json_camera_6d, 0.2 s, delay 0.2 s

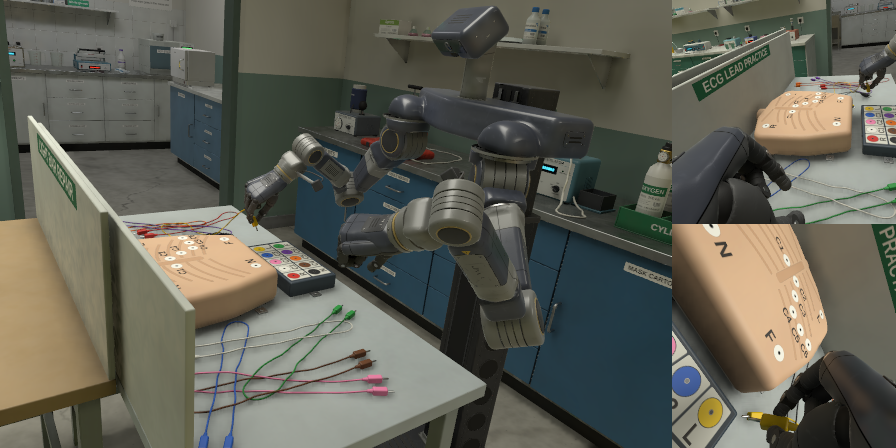R -221 -15 1411, -36 74 57, -71 17 -68, 0, tips 15 37 123, 17 58 124, 7 45 63, -10 43 56, -22 41 51. L 43 60 858, -8 62 78, 89 39 -22, 11, tips 15 -28 124, 15 -65 125, 6 -44 74, -10 -40 66, -21 -39 60. Base. Camera 590, 10 -94 -33
{"right": {"position": [-0.221, -0.015, 1.411], "rotation": [0.600, 0.652, -0.463, -0.712, 0.172, -0.681], "gripper": 0.000, "thumb": [0.015, 0.037, 0.123], "index": [0.017, 0.058, 0.124], "middle": [0.007, 0.045, 0.063], "ring": [-0.010, 0.043, 0.056], "little": [-0.022, 0.041, 0.051]}, "left": {"position": [0.043, 0.060, 0.858], "rotation": [0.440, -0.678, 0.589, 0.894, 0.391, -0.219], "gripper": 0.011, "thumb": [0.015, -0.028, 0.124], "index": [0.015, -0.065, 0.125], "middle": [0.006, -0.044, 0.074], "ring": [-0.010, -0.040, 0.066], "little": [-0.021, -0.039, 0.060]}, "base": [0.000, 0.000, 0.000]}

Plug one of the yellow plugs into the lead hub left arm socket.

{"right": {"position": [-0.200, 0.019, 1.401], "rotation": [0.410, 0.877, -0.249, -0.733, 0.155, -0.662], "gripper": 0.000, "thumb": [0.018, 0.057, 0.115], "index": [0.020, 0.038, 0.115], "middle": [0.007, 0.045, 0.063], "ring": [-0.010, 0.043, 0.056], "little": [-0.022, 0.042, 0.051]}, "left": {"position": [0.042, 0.060, 0.858], "rotation": [0.440, -0.678, 0.589, 0.894, 0.390, -0.219], "gripper": 0.011, "thumb": [0.015, -0.028, 0.124], "index": [0.015, -0.065, 0.125], "middle": [0.006, -0.043, 0.074], "ring": [-0.010, -0.041, 0.066], "little": [-0.021, -0.039, 0.060]}, "base": [0.000, 0.000, 0.000]}
